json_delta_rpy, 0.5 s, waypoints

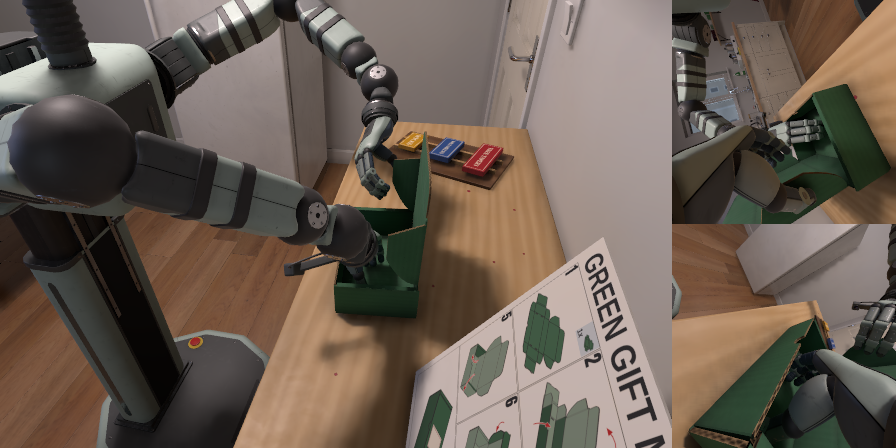R 531 -66 895, 23 5 -97, -11 99 2, 63, tips 11 1 104, 17 77 105, 3 75 105, -11 79 102. L 553 55 1001, 62 -46 -64, 60 80 0, 49, tips 15 -6 104, 18 -68 105, 3 -68 105, -11 -68 102. Base. Camera 611 -584 1399, -19 78 -60, 98 22 -4

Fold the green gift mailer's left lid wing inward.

{"right": {"position": {"x": 0.8, "y": -3.5, "z": -14.0}, "rotation": {"roll": 0.2, "pitch": 0.5, "yaw": -0.1}, "grip": 0.76, "thumb": {"thumb_x": 1.6, "thumb_y": 2.3, "thumb_z": 0.1}, "index": {"index_x": 1.0, "index_y": -0.1, "index_z": 0.2}, "middle": {"middle_x": 0.0, "middle_y": 2.3, "middle_z": 0.0}, "ring": {"ring_x": 0.1, "ring_y": -0.3, "ring_z": -0.1}}, "left": {"position": {"x": 27.2, "y": -51.6, "z": -1.9}, "rotation": {"roll": 0.0, "pitch": 0.1, "yaw": 14.6}, "grip": 0.49, "thumb": {"thumb_x": -3.9, "thumb_y": -9.9, "thumb_z": 0.1}, "index": {"index_x": 0.0, "index_y": -0.4, "index_z": 0.1}, "middle": {"middle_x": 0.0, "middle_y": 0.1, "middle_z": 0.0}, "ring": {"ring_x": -0.1, "ring_y": -0.1, "ring_z": 0.0}}, "base": {"forward": -0.1, "left": 0.0, "turn_left": 0.0}}
